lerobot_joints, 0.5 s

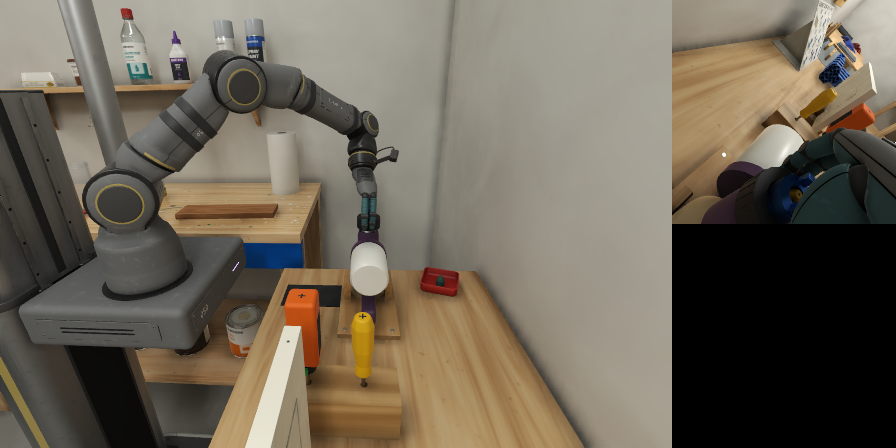R joints -25 42 19 75 -40 92 140, 467 193 207, 1 1 -100, 2 -100 -1, 46, tips 12 9 105, 18 69 105, 2 68 106. Torso joints 565. Base. Camera 452 -501 486, -8 92 -38, 100 7 -2
{"j1.pos": -24.9, "j2.pos": 42.3, "j3.pos": 18.8, "j4.pos": 75.1, "j5.pos": -39.7, "j6.pos": 91.5, "j7.pos": 139.6, "grip.pos": 58, "thumb_x.pos": 12.2, "thumb_y.pos": 9.2, "thumb_z.pos": 104.6, "index_x.pos": 17.6, "index_y.pos": 68.8, "index_z.pos": 105.4, "middle_x.pos": 2.3, "middle_y.pos": 67.5, "middle_z.pos": 106.0, "t1.pos": 565.0, "forward.pos": 0.0, "left.pos": 0.0, "turn_left.pos": 0.0}

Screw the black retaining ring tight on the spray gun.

{"j1.pos": -18.4, "j2.pos": 27.0, "j3.pos": 24.4, "j4.pos": 100.5, "j5.pos": -54.9, "j6.pos": 64.5, "j7.pos": 115.1, "grip.pos": 72, "thumb_x.pos": 12.5, "thumb_y.pos": 4.1, "thumb_z.pos": 104.5, "index_x.pos": 17.6, "index_y.pos": 73.7, "index_z.pos": 105.4, "middle_x.pos": 3.3, "middle_y.pos": 75.1, "middle_z.pos": 105.9, "t1.pos": 564.7, "forward.pos": 0.0, "left.pos": -0.1, "turn_left.pos": 0.0}
